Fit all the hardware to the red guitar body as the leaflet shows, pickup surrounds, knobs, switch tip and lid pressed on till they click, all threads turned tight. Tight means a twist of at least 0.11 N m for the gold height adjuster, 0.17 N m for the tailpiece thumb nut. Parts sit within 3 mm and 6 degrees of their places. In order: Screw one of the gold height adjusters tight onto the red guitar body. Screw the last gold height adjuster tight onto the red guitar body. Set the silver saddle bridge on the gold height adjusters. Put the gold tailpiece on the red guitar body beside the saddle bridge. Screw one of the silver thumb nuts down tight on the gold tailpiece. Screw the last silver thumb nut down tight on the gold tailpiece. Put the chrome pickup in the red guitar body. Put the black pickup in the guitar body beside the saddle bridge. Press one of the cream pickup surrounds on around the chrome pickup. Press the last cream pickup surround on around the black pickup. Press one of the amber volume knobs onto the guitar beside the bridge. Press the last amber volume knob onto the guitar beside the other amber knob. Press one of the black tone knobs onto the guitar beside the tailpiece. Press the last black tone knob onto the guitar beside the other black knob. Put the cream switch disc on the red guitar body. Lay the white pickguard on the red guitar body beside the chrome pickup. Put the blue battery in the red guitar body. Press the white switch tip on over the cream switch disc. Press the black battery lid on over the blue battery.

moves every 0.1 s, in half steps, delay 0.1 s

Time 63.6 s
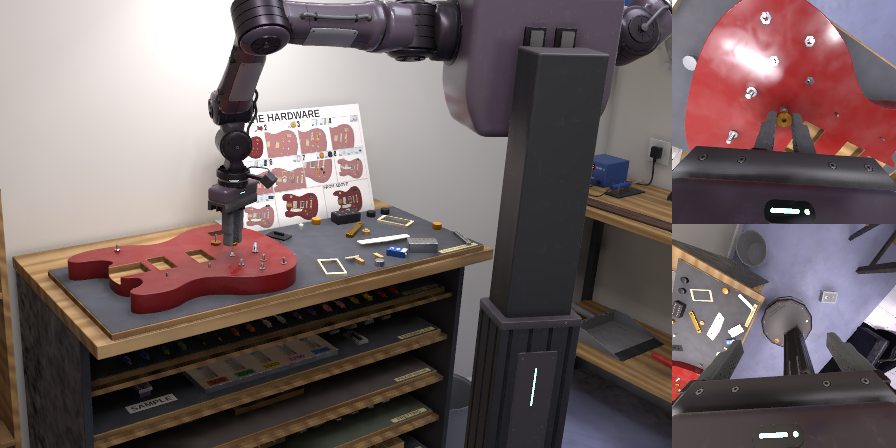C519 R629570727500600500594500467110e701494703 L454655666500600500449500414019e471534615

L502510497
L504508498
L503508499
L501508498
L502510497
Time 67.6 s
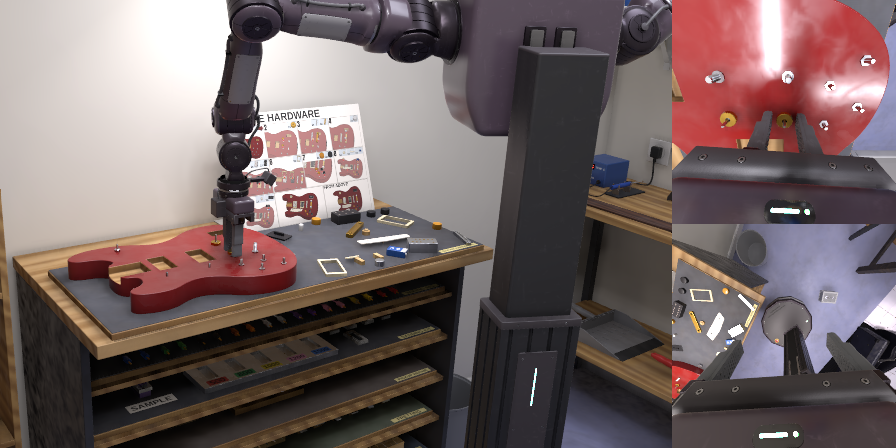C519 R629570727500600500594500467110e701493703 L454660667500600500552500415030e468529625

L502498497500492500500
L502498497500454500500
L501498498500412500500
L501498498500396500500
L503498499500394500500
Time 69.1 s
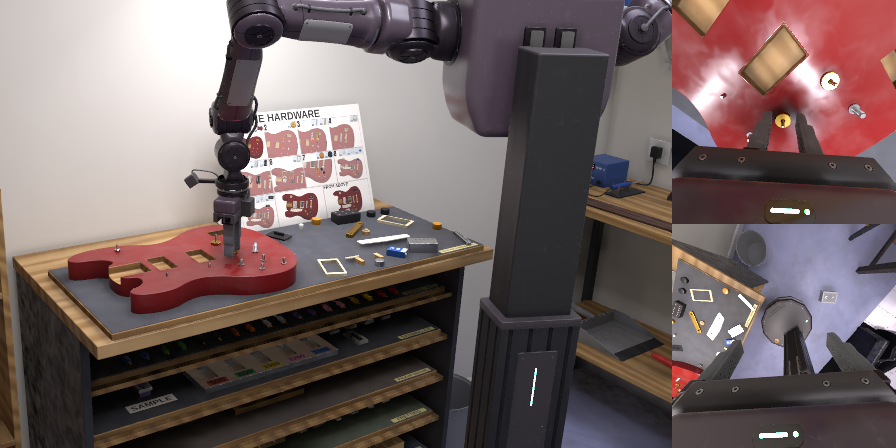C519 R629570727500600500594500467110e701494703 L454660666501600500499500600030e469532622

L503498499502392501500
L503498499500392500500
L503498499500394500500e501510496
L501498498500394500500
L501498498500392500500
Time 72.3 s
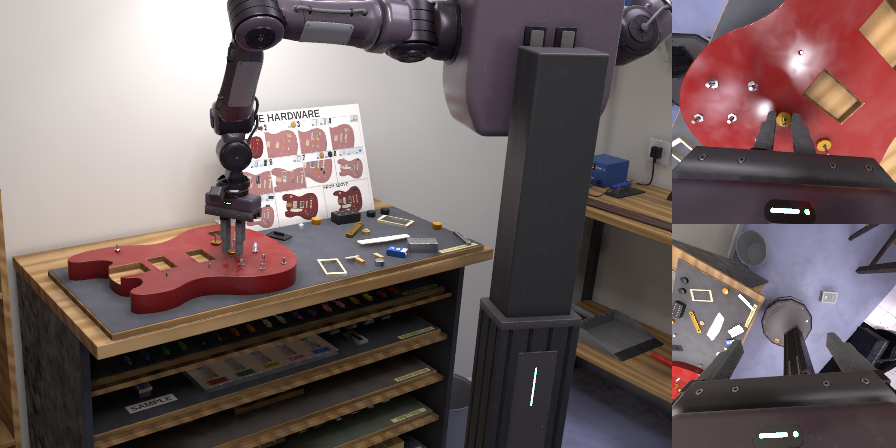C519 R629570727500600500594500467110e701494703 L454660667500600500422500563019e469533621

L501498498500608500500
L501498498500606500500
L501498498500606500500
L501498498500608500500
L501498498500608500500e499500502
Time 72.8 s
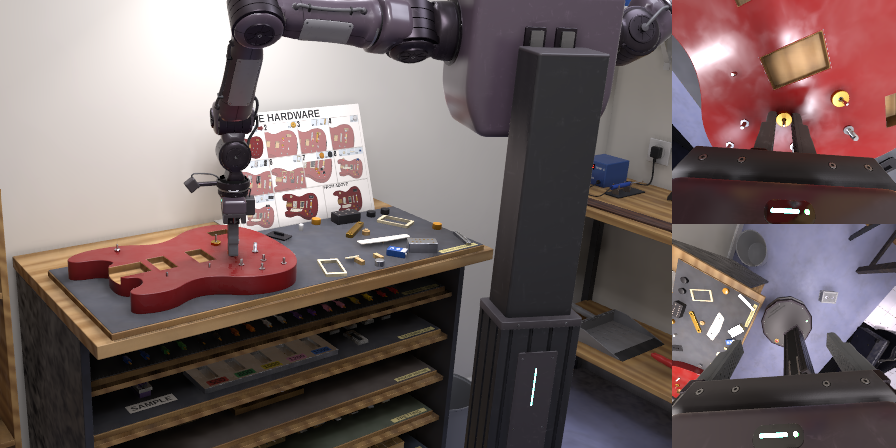C519 R629570727500600500594500467110e701494703 L454660666501600500504500600019e468531623

L500498500502606501500
L500498500502608501500
L500498500500608500500
L500498500500608500500
L500498500502608501500
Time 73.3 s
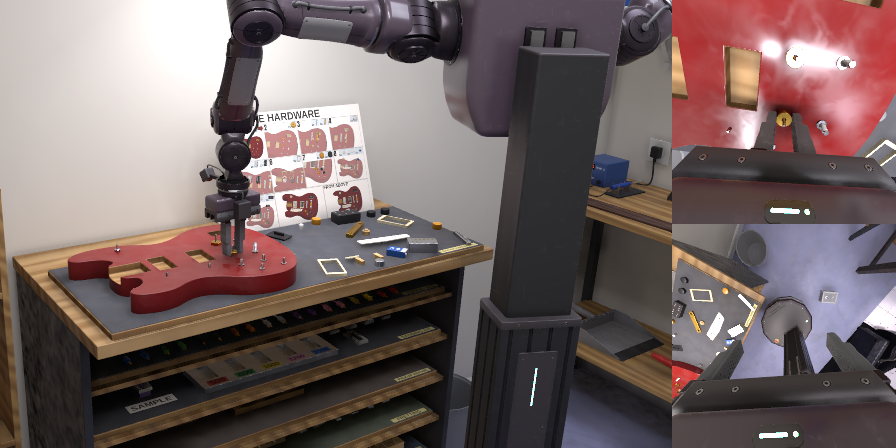C519 R629570727500600500594500467110e701493703 L454660666501600499588500548019e468531624

L502498501503608499500
L502498501501608498500e499504502
L502498501500606500500
L502498501502606501500
L503498499501604498500
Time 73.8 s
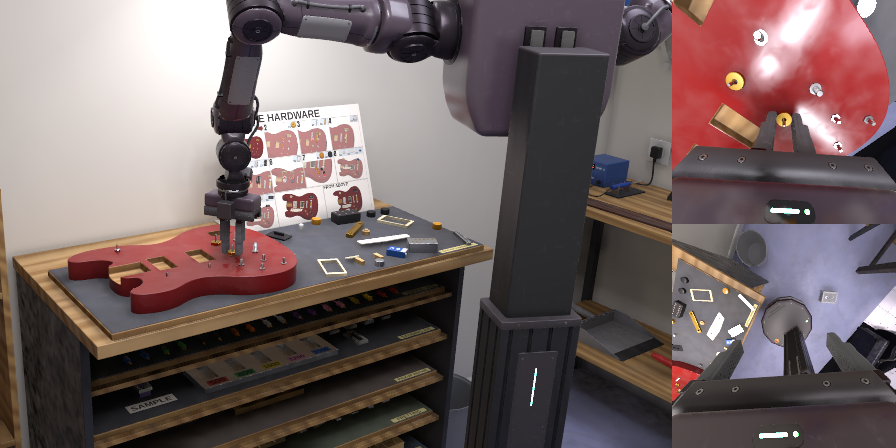C519 R629570727500600500594500467110e701493703 L454660666500600499587500450019e468530625

L503498499500588500500
L503498499500566500510
L503498499500536500500
hold
hold
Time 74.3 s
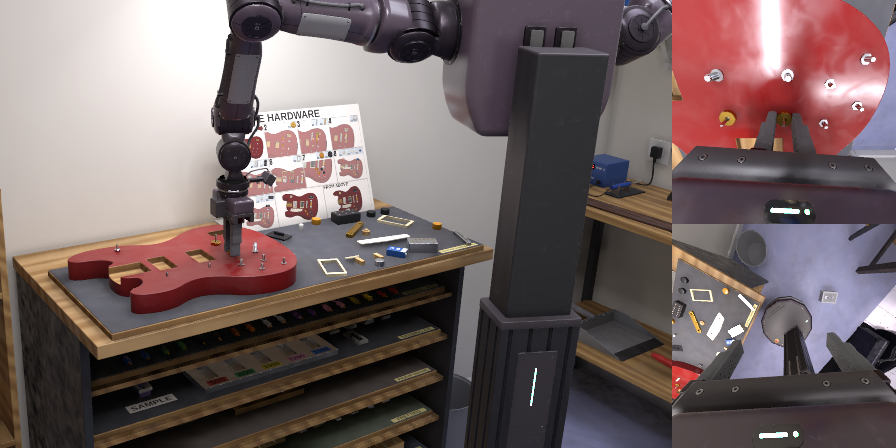C519 R629570727500600500594500467110e701493703 L454660666500600499552500414024e468529626

hold
hold
L502498497500492500500
L502498497500454500500
L501498498500414500500
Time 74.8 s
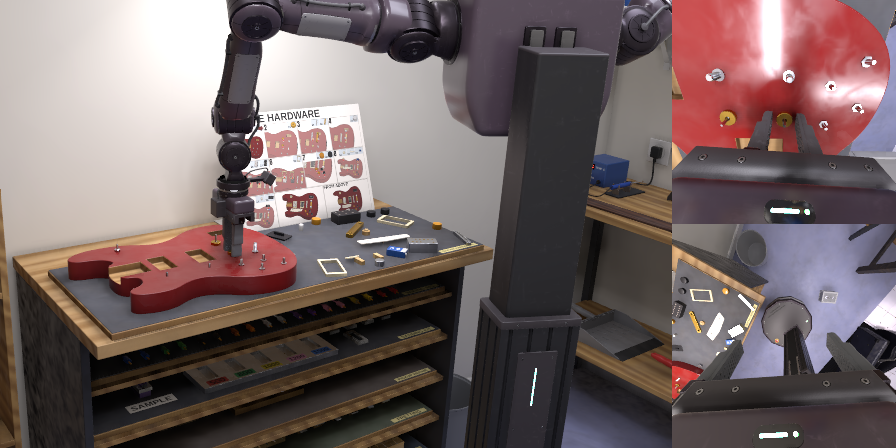C519 R629570727500600500594500467110e701493703 L454660666500600499564500423029e468529626

L503498499500396500500e501510496
L503498499500394500500
L501498498502394501500
L502498497500392500500
L503498499500392500500
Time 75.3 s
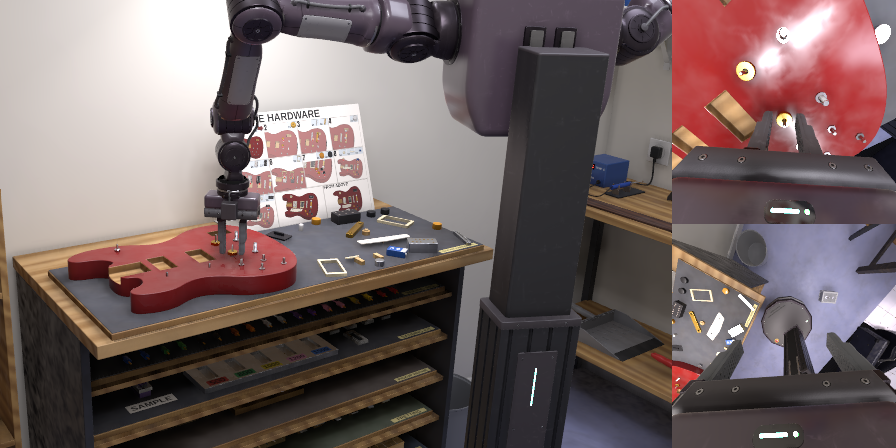C519 R629570727500600500594500467110e701494703 L454660666501600500599499513029e468530624

L503498499499392502500e501510496
L504498498499394502500
L503498499500394500500
L502498497500392500500
L501498498500392500500
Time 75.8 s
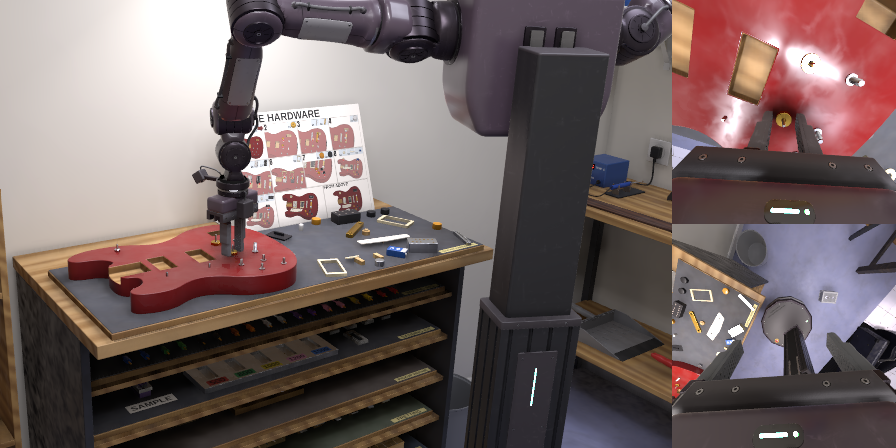C519 R629570727500600500594500467110e701494703 L454660666501600500540500592029e468531623

L503498499500394500500
L503498499500394500500e502508494
L501498498499392502500
L502498497499392502500
L502498497500392500500
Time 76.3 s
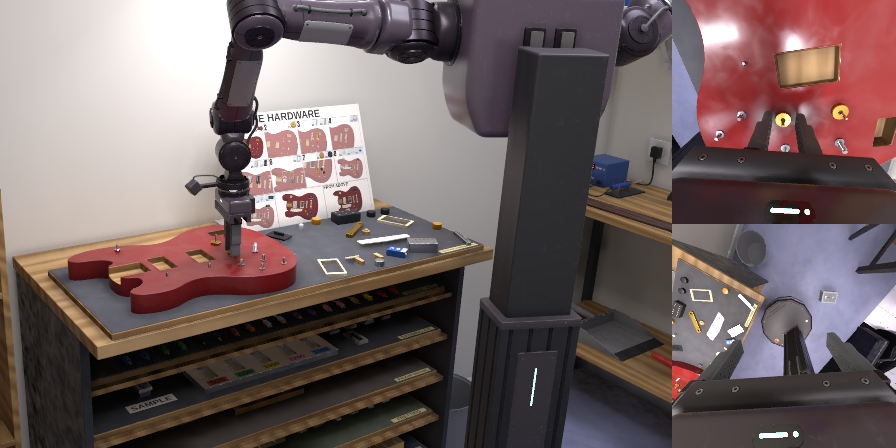C519 R629570727500600500594500467110e701494703 L454660666500600500442500582029e469532622

L503498499500394500500e502508489
L503498499500394500500
L501498498500392500500
L502498497500394500500
L503498499500394500500
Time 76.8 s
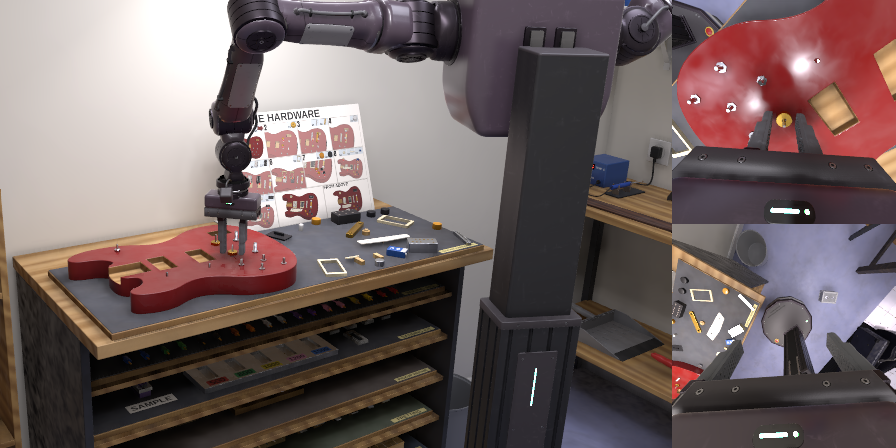C519 R629570727500600500594500467110e701494703 L454660666500600500400500493029e469534620

L503498499500392500500
L503498499500396500500e501512496
L503498499500414500500
L501498498500436500500
L502498497500464500500
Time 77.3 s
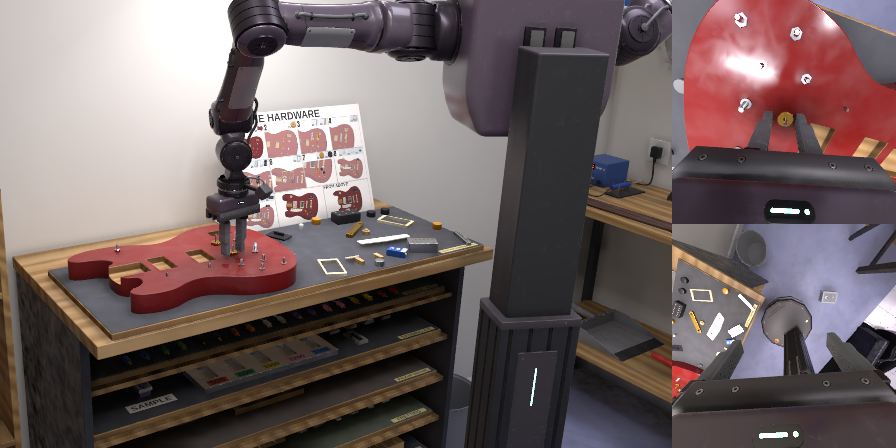C519 R629570727500600500594500467110e701494703 L454660666500600500440500420029e470535619

hold
hold
L501498498500502500470
hold
hold
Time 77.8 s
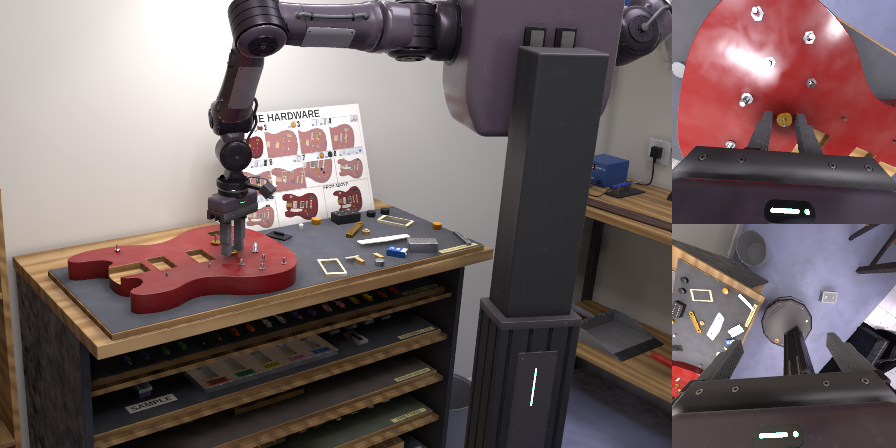C519 R629570727500600500594500467110e701494703 L454660666500600500444500417029e470535618

hold
hold
hold
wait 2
L504498498500544500500
L504498498500590500500
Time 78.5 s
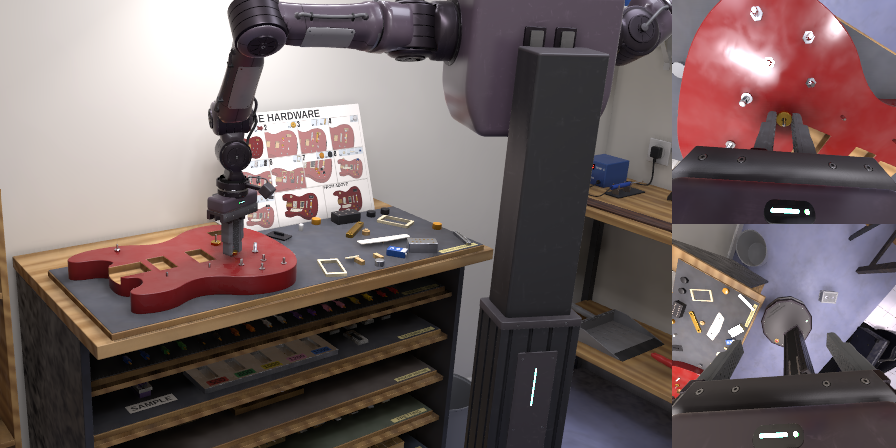C519 R629570727500600500594500467110e701494703 L454660666500600500441500420019e470535619

L504498498500606500500
L504498498500606500500
L504498498500606500500e498502503
L504498498500608500500
L504498498500608500500
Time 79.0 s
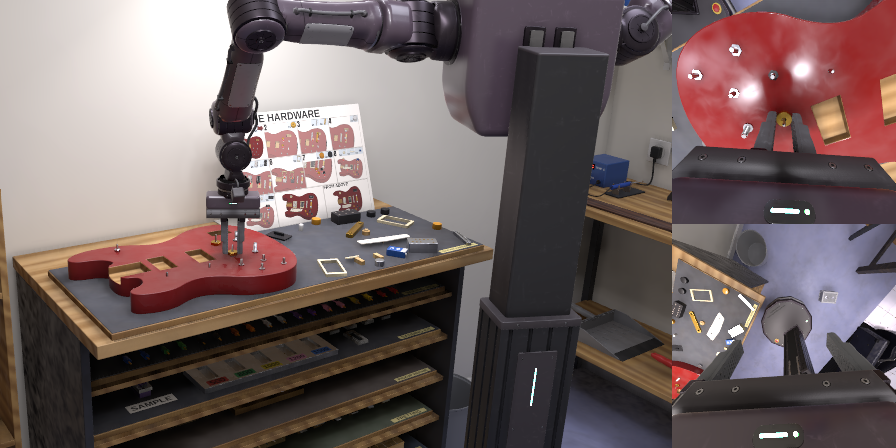C519 R629570727500600500594500467110e701493703 L454660667500600500402500517019e469534620

L504498498500606500500
L501498498500606500500
L501498498500608500500
L501498498500608500500
L501498498500606500500e499502502
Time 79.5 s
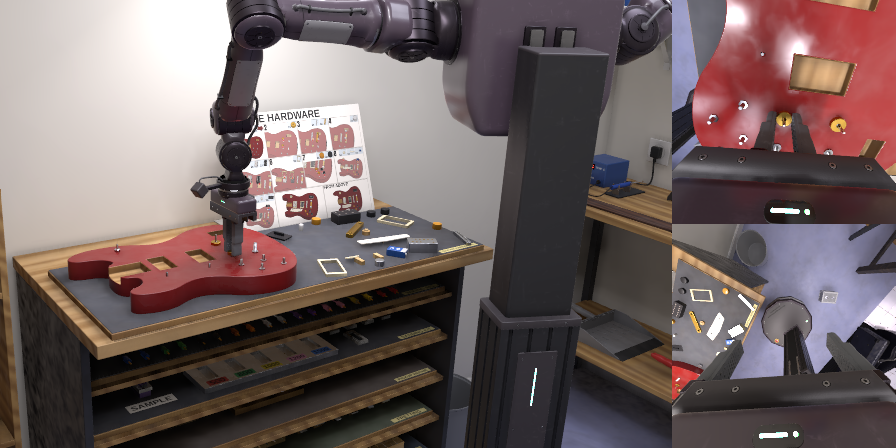C519 R629570727500600500594500467110e701493703 L454660666500600500455500589019e469532622

L501498498500606500500
L503498499500606500500
L503498499500606500500
L503498499500608500500
L503498499500608500500
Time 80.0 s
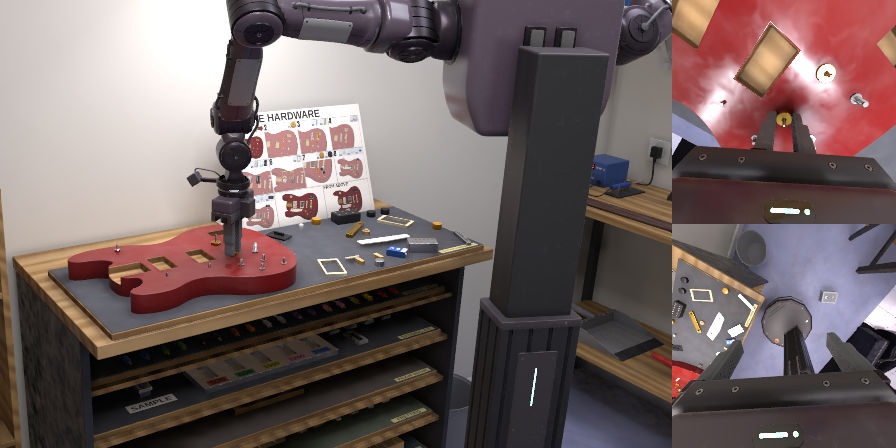C519 R629570727500600500594500467110e701493703 L454660666500600500552500586019e468531623

L503498499500606500500
L503498499501606498500e500502500
L503498499501608498500
L503498499500608500500
L503498499500606500500
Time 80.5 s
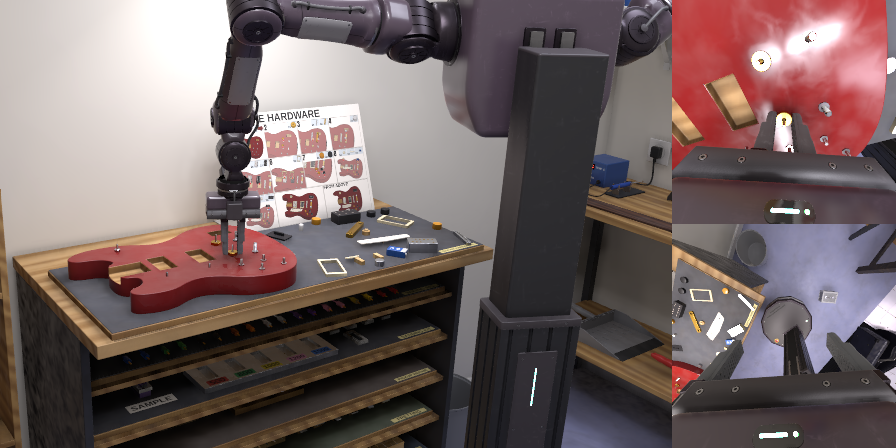C519 R629570727500600500594500467110e701494703 L454660666500600499600500500019e468530624

L503498499501606498500
L503498499501604498500
L503498499500588500500
L503498499500564500510
L503498499500534500500
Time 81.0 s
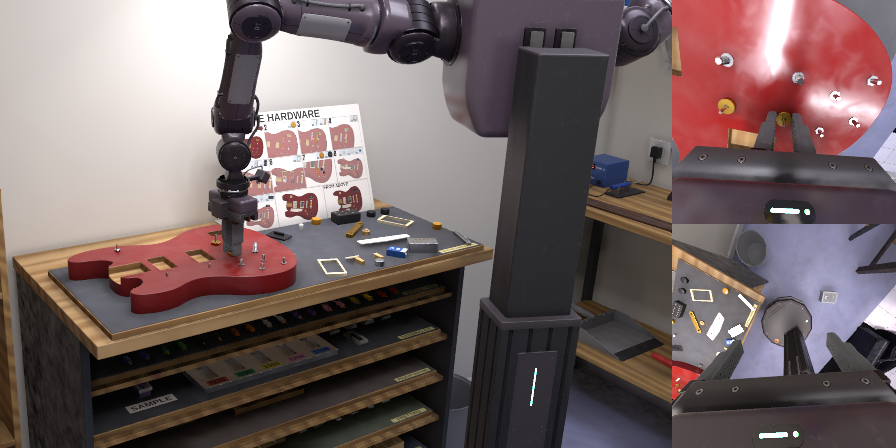C519 R629570727500600500594500467110e701494703 L454660666500600499561500421020e468529626

L503498499500512500500
hold
hold
hold
L502500497500492500500
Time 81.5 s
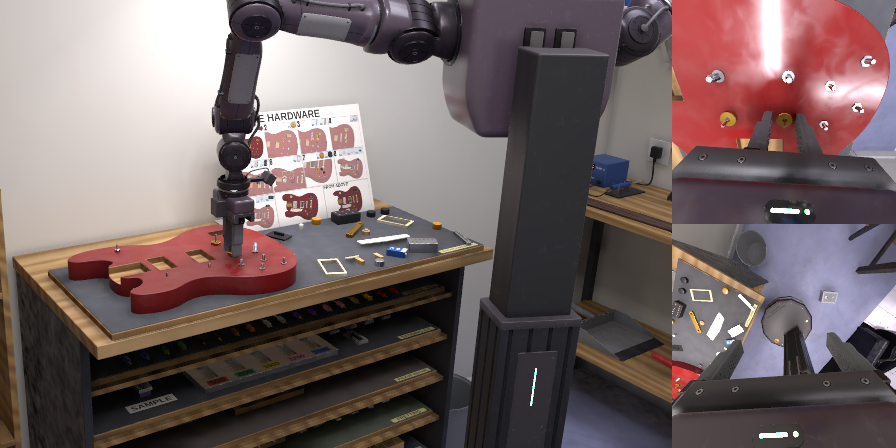C519 R629570727500600500594500467110e701494703 L454660667500600500553500415030e468529626

L502500497500454500500e501508491
L502498497500414500500
L503498499502396501500
L502498497500392500500
L503498499500392500500
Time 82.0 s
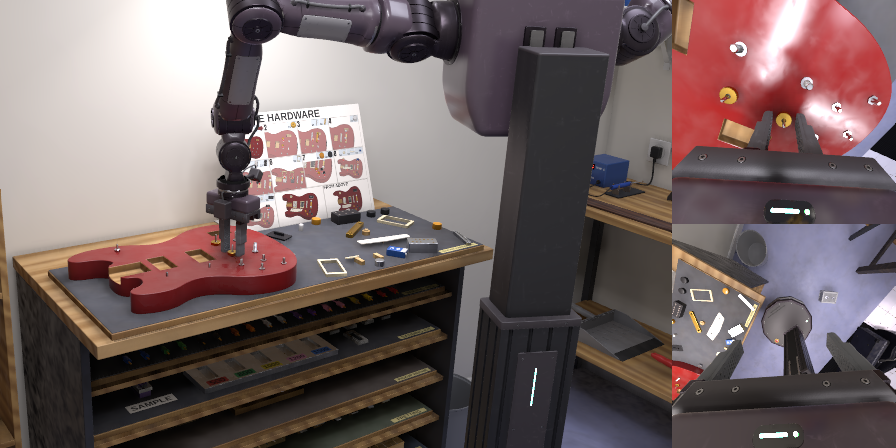C519 R629570727500600500594500467110e701494703 L454661666500600500593500464030e468530624

L503498499500392500500
L503498499500392500500
L501498498500392500500
L502498497499394502500e501510496
L501498498499394502500
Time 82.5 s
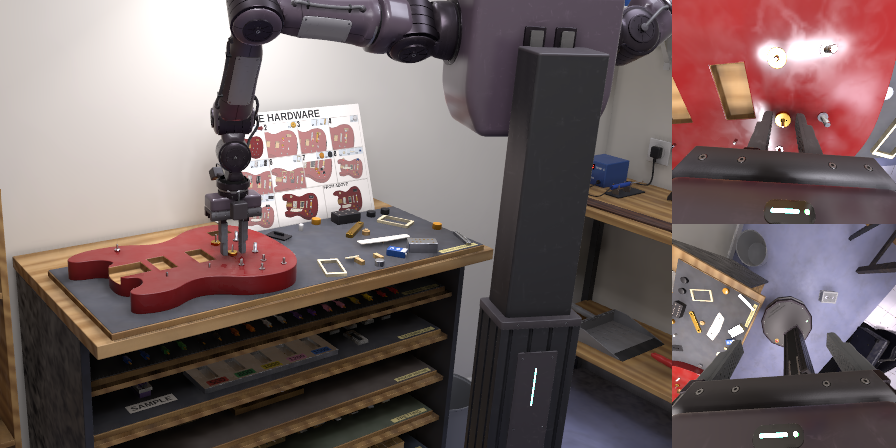C519 R629570727500600500594500467110e701493703 L454661666501600500579500562030e468531623

L503498499500392500500
L502498497500392500500
L501498498500392500500
L503498499500394500500e502508494
L503498499500394500500
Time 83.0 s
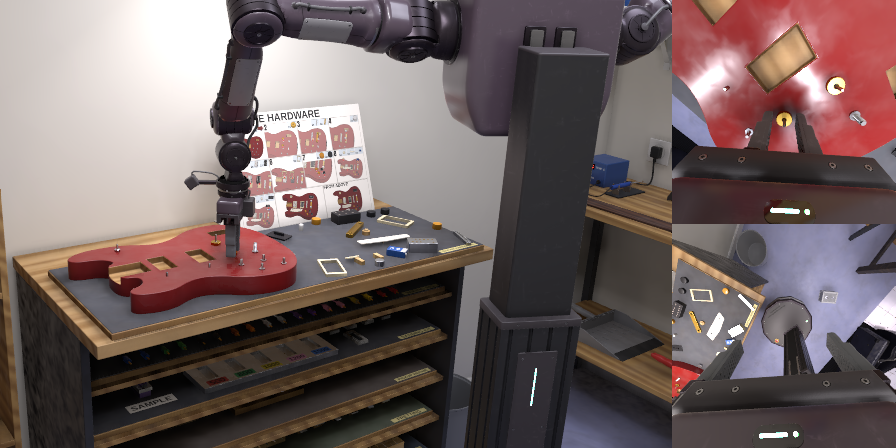C519 R629570727500600500594500467110e701494703 L454661666501600500478500598030e469532622

L503498499500392500500
L502498497499392502500
L501498498499392502500
L501498498500392500500e501510496
L501498498500394500500
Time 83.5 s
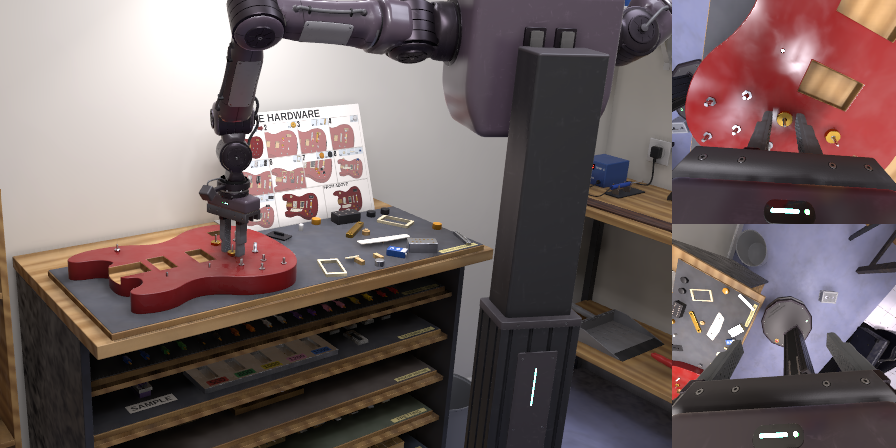C519 R629570727500600500594500467110e701494703 L454661666500600500405500531030e469533621

L501498498500394500500
L502500497500392500500
L503498499500392500500e502508494
L503498499500396500500
L503498499500414500500
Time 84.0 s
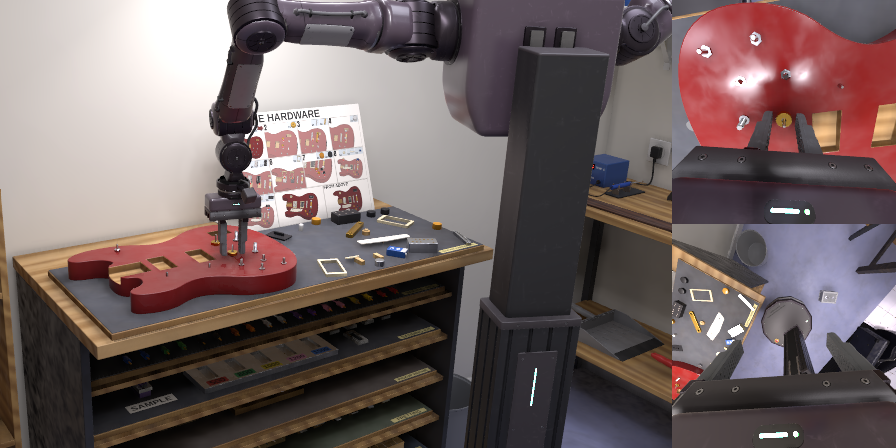C519 R629570727500600500594500467110e701494703 L454661666500600500418500443030e470535619

L503498499500436500500
L501498498500464500500
hold
L504498498
L504498498500500500470
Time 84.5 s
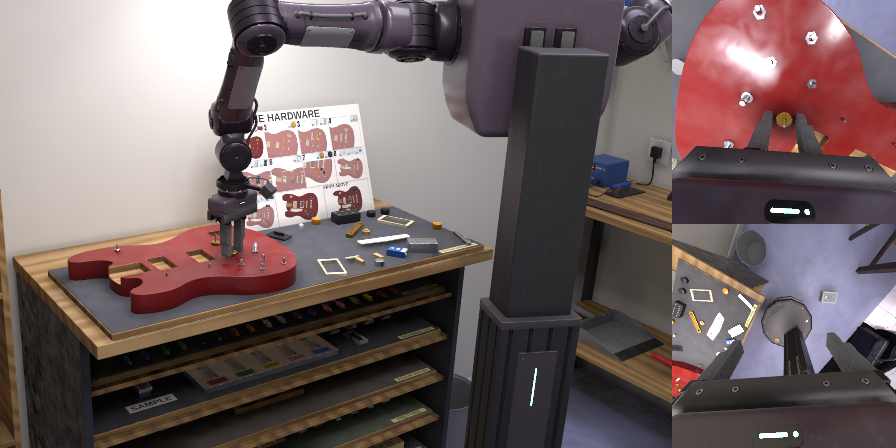C519 R629570727500600500594500467110e701494703 L454661666500600500447500415030e470535619

hold
hold
hold
hold
hold
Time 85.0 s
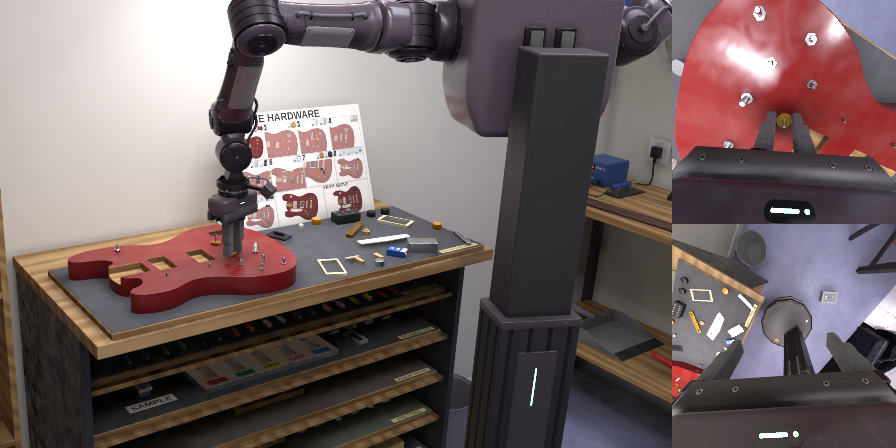C519 R629570727500600500594500467110e701494703 L454661666500600500447500415020e470535619

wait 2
L503498499502546501500
L503498499502592501500e499500502
L503498499500608500500
L503498499500608500500
L503498499500608500500
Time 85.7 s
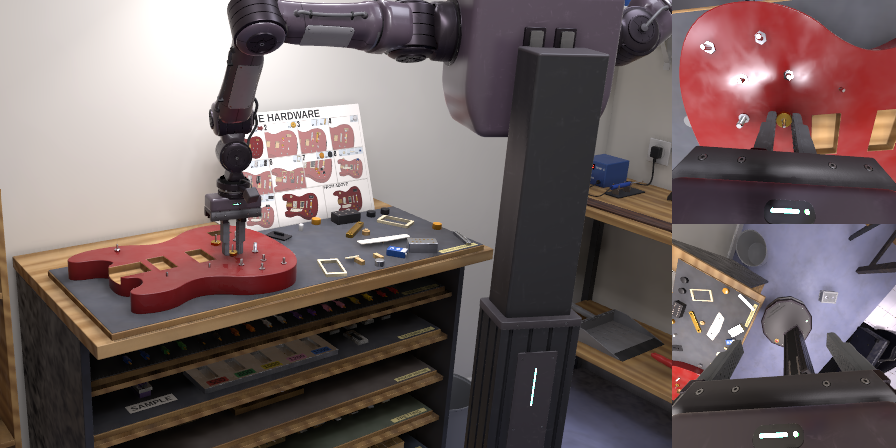C519 R629570727500600500594500467110e701494703 L454661666500600500403500475020e469534620

L503498499500608500500
L503498499500608500500e498502503
L503498499500608500500
L503498499501608498500
L504498501501608498500
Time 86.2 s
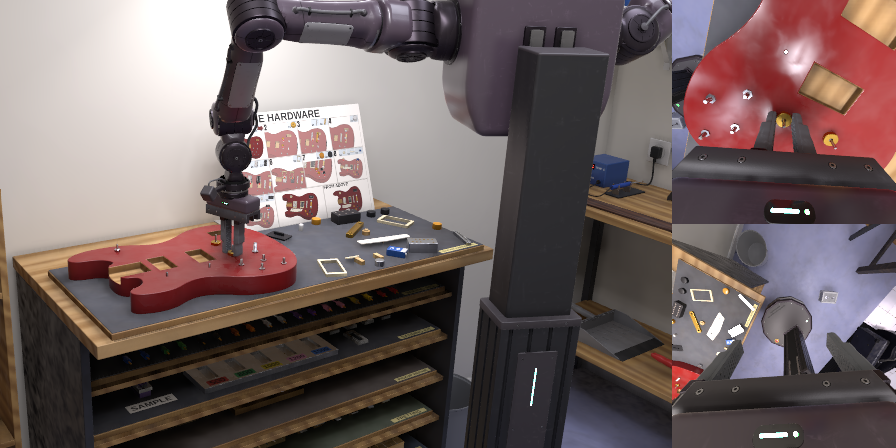C519 R629570727500600500594500467110e701493703 L454661666500600500429500570020e469533621

L504498501500606500500
L504498501500606500500
L506498499500608500500
L506498499500608500500e499502502
L506498499501608498500
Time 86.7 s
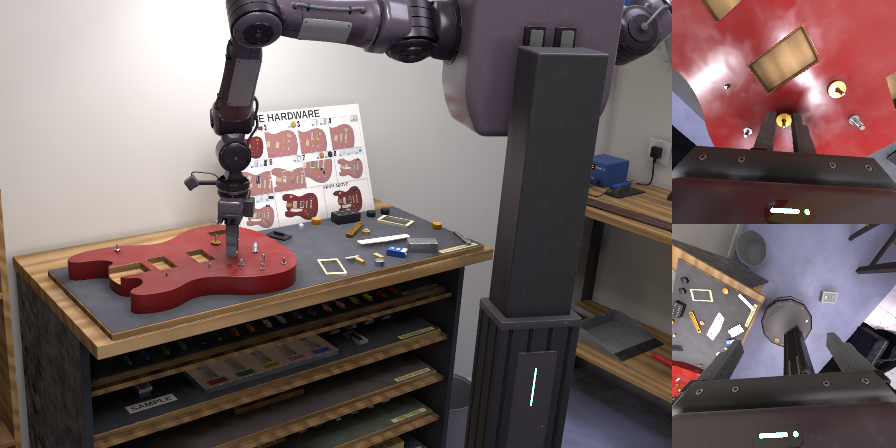C519 R629570727500600500594500467110e701493703 L454661666500600500523500597020e468532623

L504498498501608498500
L504498498500608500500
L504498498500608500500
L504498498500608500500
L504498498500608500500
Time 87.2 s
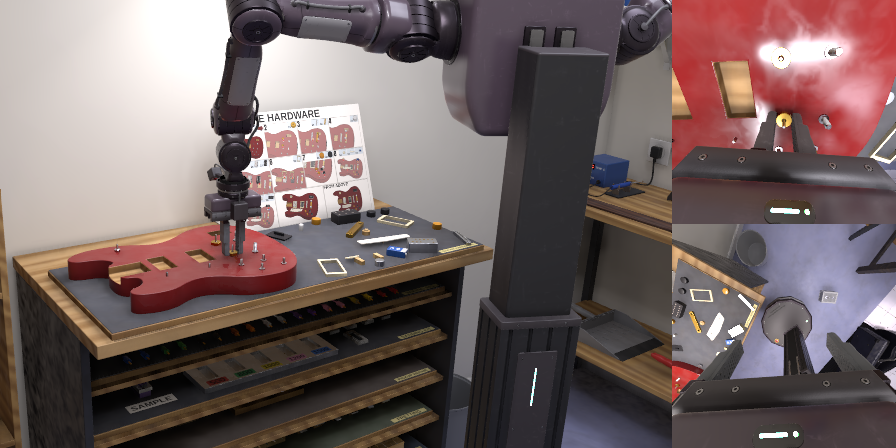C519 R629570727500600500594500467110e701493703 L454661666500600500596500530020e468530624

L504498498500608500500e500500500
L504498498500608500500
L504498498500608500500
L504498498500604500500
L504498498500586500500
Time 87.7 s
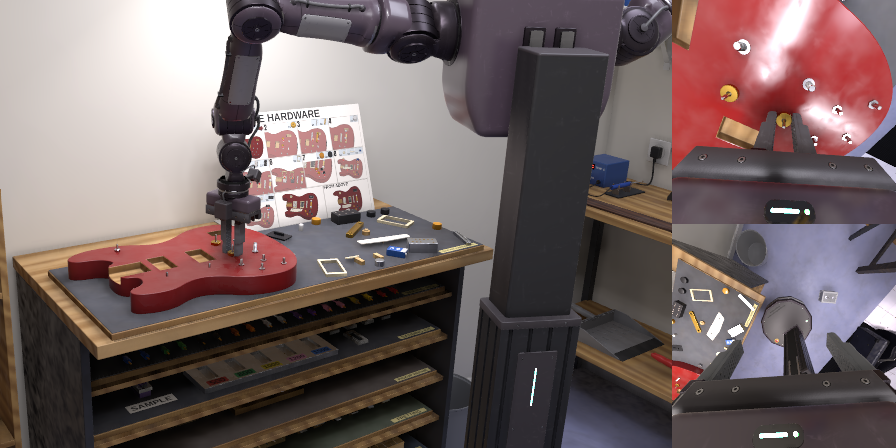C519 R629570727500600500594500467110e701494703 L454661666500600500575500434020e468529625

L504498498500564500510
L504498498500536500500
hold
hold
L501498498
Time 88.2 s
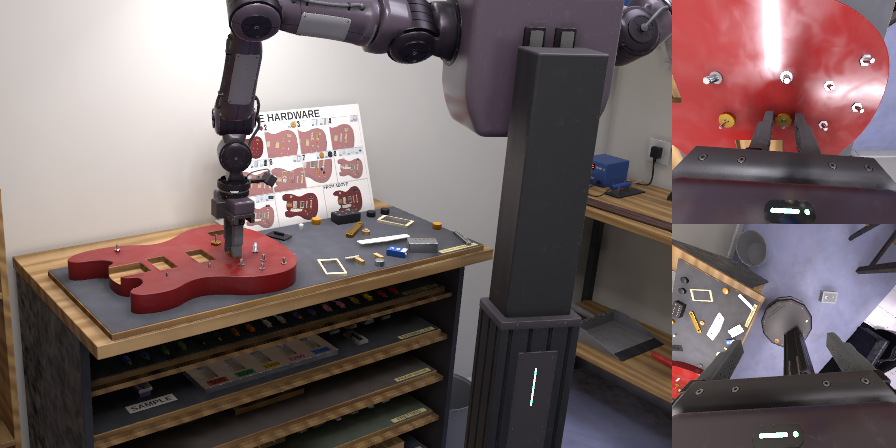C519 R629570727500600500594500467110e701494703 L455661666500600500552500414030e468529626

L500498500500500500500
L500498500500492500500
L500498500500454500500
L501498498500414500500e501508496
L502498497500396500500
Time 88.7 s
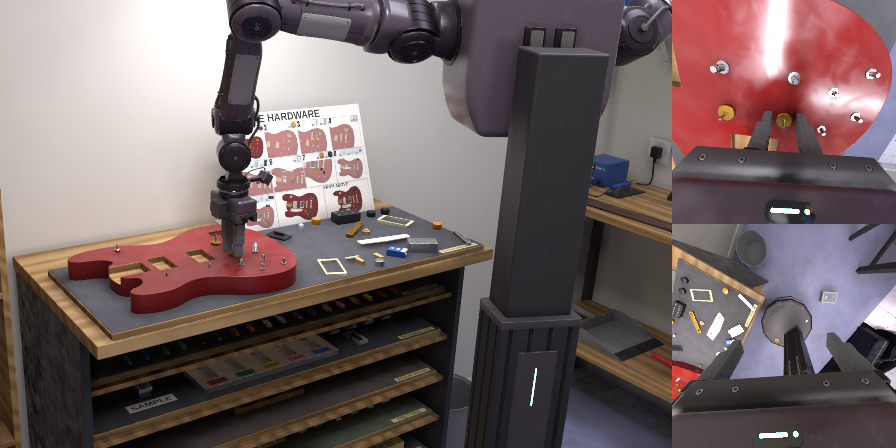C519 R629570727500600500594500467110e701494703 L454661667500600500577500437030e468530625

L501498498500394500500
L502498497500394500500
L503498499500394500500
L503498499499392502500e501506496
L503500499499392502500
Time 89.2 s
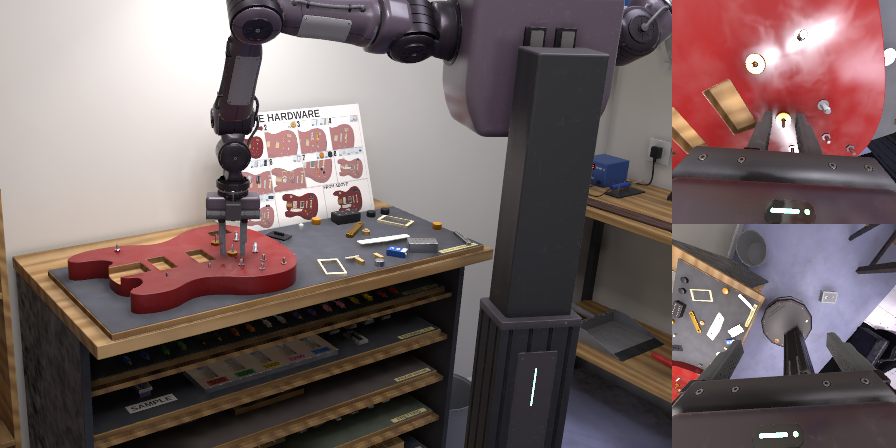C519 R629570727500600500594500467110e701494703 L454661666500600500594500533030e468531624

L501498498500394500500
L502498497500394500500
L502498497500394500500e502508489
L503498499500394500500
L502498501500394500500
